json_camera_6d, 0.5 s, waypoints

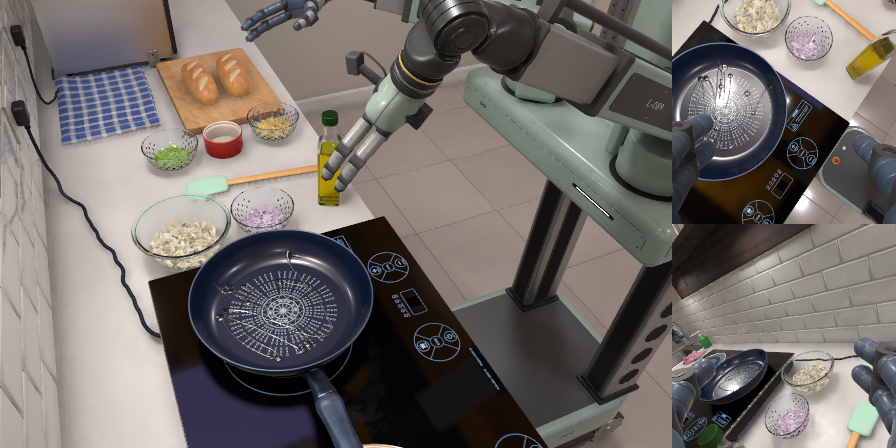R -119 -375 1109, -48 65 -59, -82 -10 57, 107, tips 0 -63 146, 12 61 147, -12 61 147. L 35 -97 806, -37 50 79, 56 -55 61, 108, tips 0 63 146, 12 -62 147, -12 -62 147. Camera 791, 1 -73 -68
{"right": {"position": [-0.119, -0.375, 1.109], "rotation": [-0.314, -0.754, -0.577, -0.816, -0.096, 0.569], "gripper": 0.107, "thumb": [0.000, -0.063, 0.146], "index": [0.012, 0.061, 0.147], "middle": [-0.012, 0.061, 0.147]}, "left": {"position": [0.035, -0.097, 0.806], "rotation": [-0.741, -0.667, 0.076, 0.562, -0.554, 0.614], "gripper": 0.108, "thumb": [0.000, 0.063, 0.146], "index": [0.012, -0.062, 0.147], "middle": [-0.012, -0.062, 0.147]}}

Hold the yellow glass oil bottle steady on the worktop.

{"right": {"position": [-0.080, -0.311, 1.127], "rotation": [-0.224, -0.645, -0.731, -0.916, -0.117, 0.384], "gripper": 0.090, "thumb": [0.000, -0.058, 0.147], "index": [0.012, 0.052, 0.147], "middle": [-0.012, 0.052, 0.147]}, "left": {"position": [0.040, -0.180, 0.893], "rotation": [-0.506, -0.801, 0.320, 0.766, -0.247, 0.594], "gripper": 0.089, "thumb": [0.000, 0.055, 0.146], "index": [0.012, -0.052, 0.146], "middle": [-0.012, -0.052, 0.146]}}
